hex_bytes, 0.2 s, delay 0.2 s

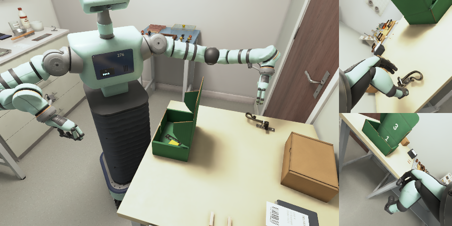R -352 545 507, 0 100 0, 96 0 -27, 21, tips 14 16 90, 14 63 91, 5 37 62. L 434 547 781, 8 100 -3, 32 0 95, 54, tips 13 -6 104, 17 -72 105, 3 -72 105. Base. Camera 677, 1 63 77, 100 -1 0

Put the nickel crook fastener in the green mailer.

800800800800800800BB78008008008008008008008008007FE7FC8008008008005498008008008008008008008008008098A0791
